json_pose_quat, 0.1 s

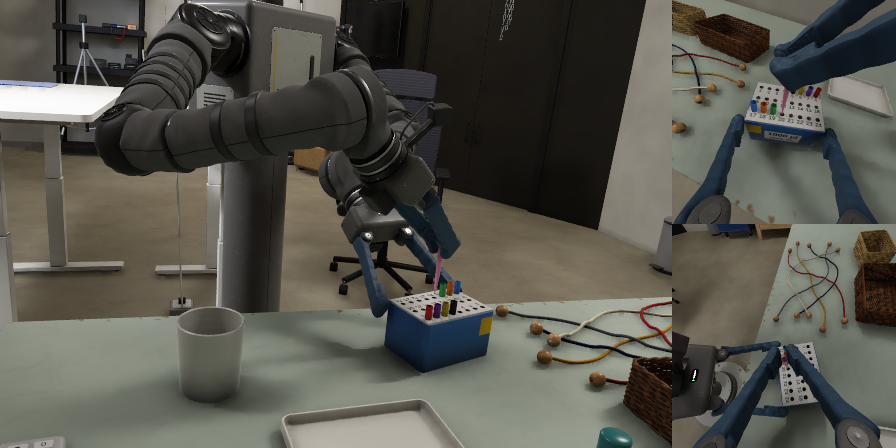R 620 -334 151, 30 64 -70, 91 -42 0, 8. L 592 -330 59, 74 -34 -57, -42 -91 0, 119. Camera 887 -1040 372, -51 82 -27, 83 54 8
{"right": {"position": [0.620, -0.334, 0.151], "rotation": [0.205, -0.778, -0.497, -0.325], "gripper": 0.008}, "left": {"position": [0.592, -0.330, 0.059], "rotation": [0.099, 0.866, -0.191, 0.451], "gripper": 0.119}}

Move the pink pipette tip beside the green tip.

{"right": {"position": [0.621, -0.335, 0.142], "rotation": [0.206, -0.777, -0.497, -0.325], "gripper": 0.007}, "left": {"gripper": 0.108}}
